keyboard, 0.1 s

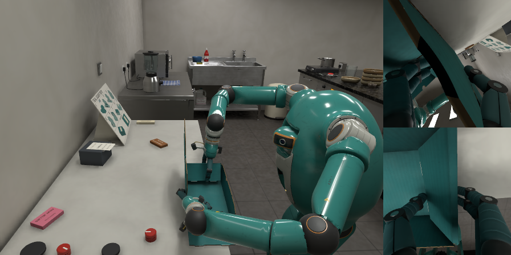R 76 600 1029, -12 99 0, -3 -1 100, 53, tips 0 -48 146, 12 23 147, -12 22 147. L 17 591 830, -4 35 94, -83 -54 16, 66, tips 0 42 146, 12 -41 147, -12 -41 146. Base. Camera 636, 1 36 93, 100 -2 0

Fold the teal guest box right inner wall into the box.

R> f1 x5 index 0 -1 0 middle 0 -2 0 L> z11 index 0 0 -1
